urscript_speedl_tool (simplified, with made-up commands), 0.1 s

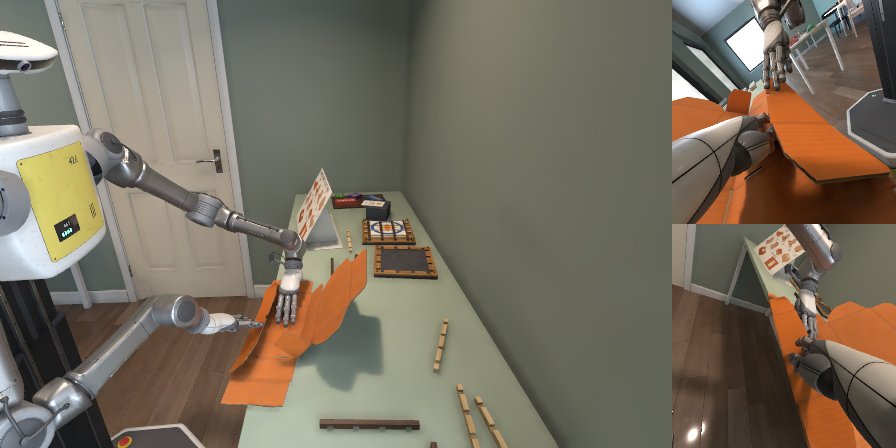R -331 720 823, 1 100 1, 63 -2 78, 38, tips 30 104 101, 28 155 104, 6 163 114, -18 160 100. L -183 770 1053, 0 99 -13, 4 13 99, 37, tips 31 -107 97, 29 -154 105, 3 -167 109, -18 -156 106. Base. Camera 1524, -1 39 92, 100 2 0

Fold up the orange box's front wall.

right: speedl(in_tool([0.000, 0.000, 0.000, 0.03, 0.01, 0.01]), a=5)
right: rq_move(160)
right: set_thumb([0.000, 0.000, 0.000])
right: set_index([0.000, 0.000, 0.000])
right: set_middle([0.000, 0.000, 0.000])
right: set_ring([-0.010, -0.007, 0.006])
left: speedl(in_tool([0.000, 0.000, 0.000, 0.00, 0.00, 0.00]), a=5)
left: rq_move(131)
left: set_thumb([0.000, 0.000, 0.000])
left: set_index([0.000, 0.000, 0.000])
left: set_middle([0.000, 0.000, 0.000])
left: set_ring([0.000, 0.000, 0.000])
set_base([0.000, 0.000, 0.00])
